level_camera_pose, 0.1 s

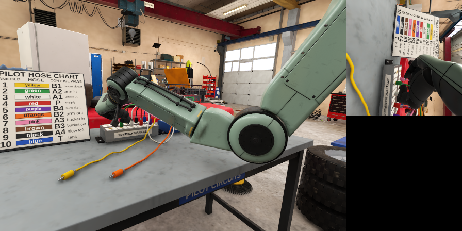R -209 148 676, 19 62 76, -94 -9 32, 11, tips 22 35 129, 23 78 130, 8 52 89, -13 48 79. Camera 1100, 1 18 98, 100 -4 0
R448537419519562576406491532011t500500500i500500500m500500500r500500500

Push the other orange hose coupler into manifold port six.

R453540407514582555409489539011t500499500
